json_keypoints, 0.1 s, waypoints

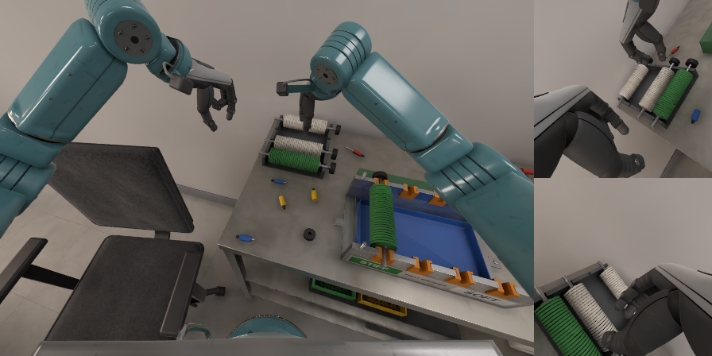R 584 -100 1033, 0 0 -100, 100 -3 0, 30, tips 15 24 125, 21 70 126, 4 69 125. L 525 100 1083, 0 0 -100, -80 60 0, 19, tips 15 -23 124, 15 -70 126, 6 -43 75. Base. Head 0 52. Camera 143 0 1358, 62 0 -78, 0 -100 0
{"right": {"points": [584.1, -99.5, 1153.2, 559.1, -98.7, 1033.1, 609.4, -100.4, 1033.2], "thumb": [15.3, 24.2, 124.5], "index": [20.8, 69.7, 125.6], "middle": [3.8, 69.4, 125.0]}, "left": {"points": [525.0, 100.5, 1203.4, 509.4, 111.9, 1083.4, 540.7, 88.5, 1083.5], "thumb": [15.1, -22.8, 124.4], "index": [15.4, -70.3, 125.5], "middle": [6.2, -43.4, 74.6]}, "base": [0.0, 0.0, 0.000], "head": [-0.002, 0.901]}

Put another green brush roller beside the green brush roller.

{"right": {"points": [582.9, -99.2, 1152.4, 538.2, -98.0, 1032.2, 628.5, -101.2, 1032.5], "thumb": [15.2, -11.9, 123.1], "index": [15.4, 105.5, 124.1], "middle": [6.0, 44.4, 77.2]}, "left": {"points": [525.1, 100.3, 1203.5, 509.4, 112.0, 1083.5, 540.6, 88.3, 1083.5], "thumb": [15.2, -22.5, 124.5], "index": [15.4, -70.1, 125.7], "middle": [6.1, -43.4, 75.0]}, "base": [-0.2, 0.1, 0.000], "head": [-0.007, 0.899]}
